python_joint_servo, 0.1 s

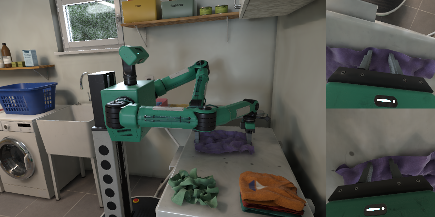R joints 87 -1 -91 55 -93 87 56, 698 71 13, 0 0 -100, -1 -100 0, 44. L joints 112 24 -121 126 95 -62 95, 413 71 13, 0 0 -100, 0 100 0, 43. Torso joints 554. Base. Camera 528 -1168 551, -24 94 -26, 97 23 -6
right.servo_j([1.510, -0.016, -1.581, 0.953, -1.620, 1.524, 0.976])
right.gripper.move(0.044)
left.servo_j([1.963, 0.418, -2.104, 2.197, 1.664, -1.074, 1.657])
left.gripper.move(0.043)
torso.move(0.554)
base.move(0.000, 0.000, 0.000)

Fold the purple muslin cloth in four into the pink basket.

right.servo_j([1.505, -0.016, -1.582, 0.948, -1.620, 1.519, 0.972])
right.gripper.move(0.043)
left.servo_j([1.958, 0.417, -2.108, 2.194, 1.662, -1.072, 1.656])
left.gripper.move(0.042)
torso.move(0.553)
